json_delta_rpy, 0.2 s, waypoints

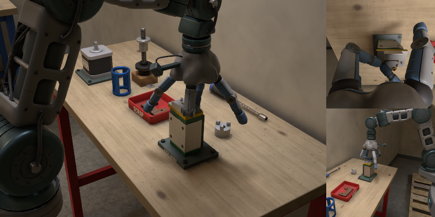R 600 -2 938, 0 0 -100, 71 70 0, 2, tips 0 -10 128, 108 0 150, 0 11 127, -108 0 150. Camera 147 -634 1396, 44 75 -50, 86 -51 -1

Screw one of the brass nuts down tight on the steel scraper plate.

{"arm": {"position": {"x": 0.2, "y": -0.1, "z": -0.1}, "rotation": {"roll": 0.0, "pitch": 0.0, "yaw": -2.9}, "grip": 0.00, "thumb": {"thumb_x": 0.0, "thumb_y": 9.0, "thumb_z": -9.0}, "index": {"index_x": -4.7, "index_y": 0.0, "index_z": 2.6}, "middle": {"middle_x": 0.0, "middle_y": -13.0, "middle_z": -13.5}, "ring": {"ring_x": 4.7, "ring_y": 0.0, "ring_z": 2.7}}}
